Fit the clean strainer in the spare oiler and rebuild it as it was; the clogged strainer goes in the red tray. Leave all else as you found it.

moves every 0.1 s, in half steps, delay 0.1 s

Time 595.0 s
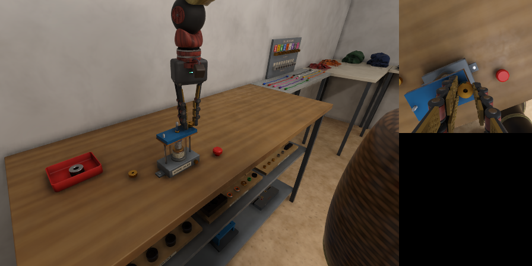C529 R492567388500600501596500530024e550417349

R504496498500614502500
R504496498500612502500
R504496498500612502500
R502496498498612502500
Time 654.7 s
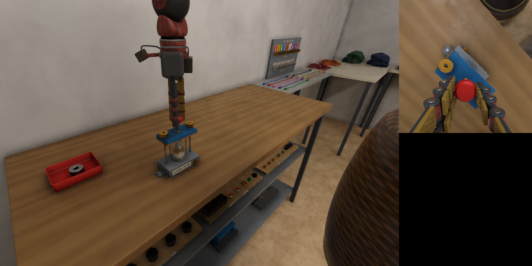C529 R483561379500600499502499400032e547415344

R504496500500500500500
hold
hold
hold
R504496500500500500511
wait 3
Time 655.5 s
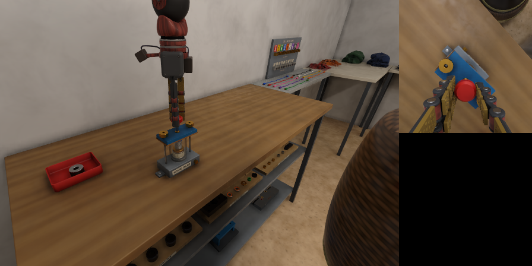C529 R483561379500600499502499400032e547415344

hold
hold
R502496498
R502476498502502502500
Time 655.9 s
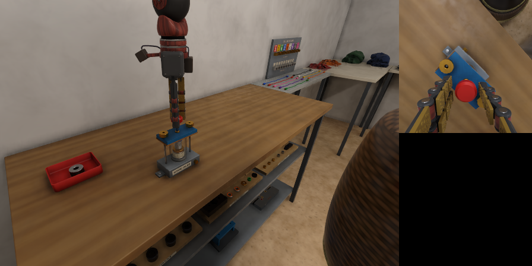C529 R483561380500600499502499400043e547415344

R502452502502504502540
R515432510500502500540
R535428520500500500540
R559432539500500500540
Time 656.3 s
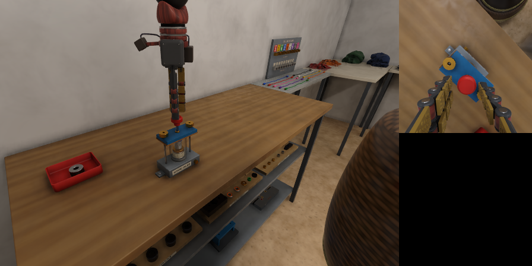C529 R484552380500600500500500400043e551410342

R581440557500500500540
R588452566500500500540
R586466562500500498533
R568478546
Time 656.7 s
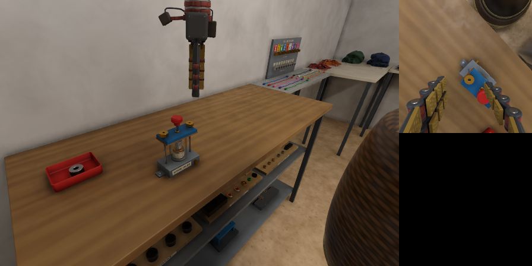C529 R501539393499600500500500400070e567400344

R544486529
R522494514
hold
hold
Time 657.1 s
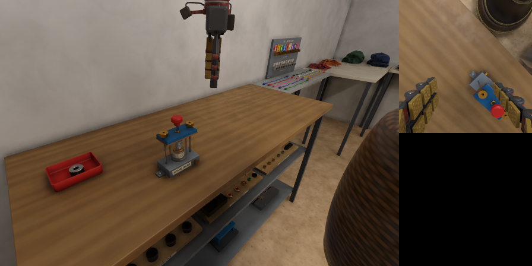C529 R509537399500600500500500400090e570399345

hold
hold
hold
hold
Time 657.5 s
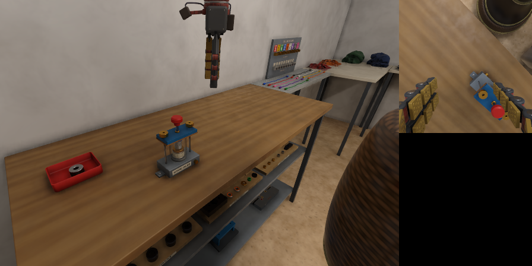C529 R509537399500600500500500400090e570399345

hold
hold
hold
hold
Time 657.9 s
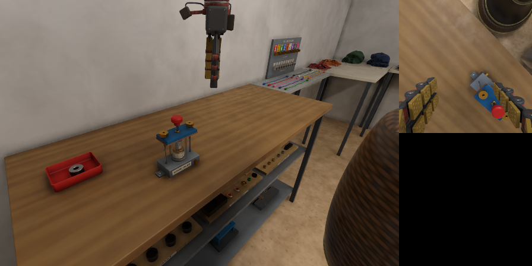C529 R509537399500600500500500400090e570399345

hold
hold
hold
hold
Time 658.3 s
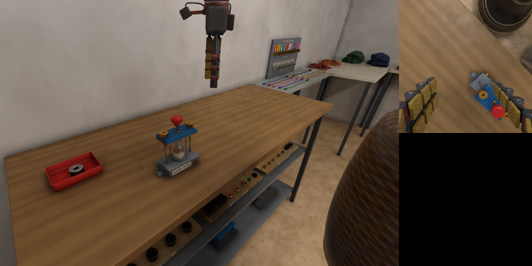C529 R509537399500600500500500400090e570399345

done
